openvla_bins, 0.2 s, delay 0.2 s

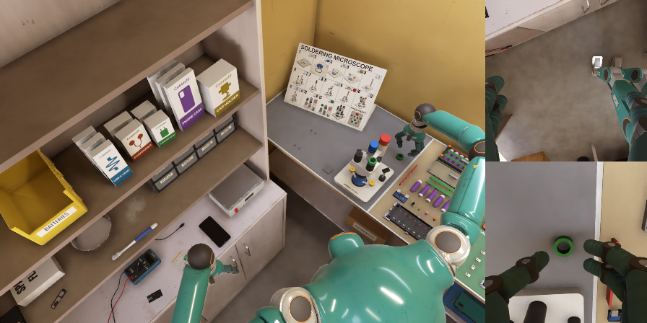R 710 -57 1496, 9 54 83, 68 58 -45, 37, tips 0 -27 145, 12 27 147, -12 27 146. L -92 386 1131, 9 54 83, 94 -32 11, 126, tips 0 75 145, 12 -74 147, -12 -74 147. Base. Camera 1350, -9 -54 -84

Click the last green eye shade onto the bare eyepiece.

128 128 128 128 128 128 75 128 128 128 128 128 128 128 128 128 128 128 128 128 128 128 255 128 128 128 128 128 128 128 128 128 128 128 128
